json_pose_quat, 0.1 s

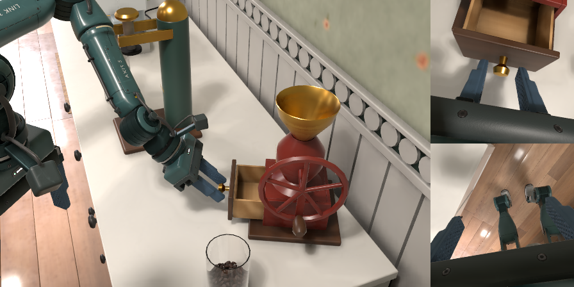R 408 80 292, 0 0 -100, 0 -100 0, 110. L 481 470 53, 66 24 -71, 34 -94 -1, 38. Camera 762 -159 712, -33 71 -62, 91 41 0
{"right": {"position": [0.408, 0.080, 0.292], "rotation": [0.000, 1.000, 0.000, 0.000], "gripper": 0.110}, "left": {"position": [0.481, 0.470, 0.053], "rotation": [0.069, -0.912, -0.155, -0.374], "gripper": 0.038}}

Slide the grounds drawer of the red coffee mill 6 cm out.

{"left": {"position": [0.478, 0.470, 0.055], "rotation": [0.069, -0.912, -0.156, -0.372], "gripper": 0.078}}
